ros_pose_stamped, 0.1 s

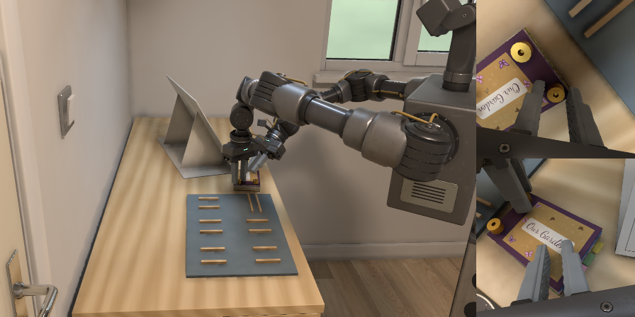R 621 -67 857, 21 77 -60, 97 -26 0, 14. L 615 34 859, 0 0 -100, 32 95 0, 25. Base. Camera -55 1259 1483, 45 -81 -37, -87 -50 4
right_pose: {position: {x: 0.6214, y: -0.0671, z: 0.8572}, orientation: {x: -0.709, y: -0.546, z: -0.355, w: 0.271}}
right_gripper: {position: 0.0141}
left_pose: {position: {x: 0.6150, y: 0.0336, z: 0.8587}, orientation: {x: 0.160, y: 0.987, z: 0.001, w: 0.002}}
left_gripper: {position: 0.0251}
base: {forward: 0.0000, left: 0.0000, turn_left: 0.000}

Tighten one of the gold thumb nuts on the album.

right_pose: {position: {x: 0.6207, y: -0.0678, z: 0.8488}, orientation: {x: -0.712, y: -0.548, z: -0.347, w: 0.269}}
left_pose: {position: {x: 0.6161, y: 0.0337, z: 0.8579}, orientation: {x: 0.296, y: 0.955, z: 0.001, w: 0.002}}
left_gripper: {position: 0.0141}
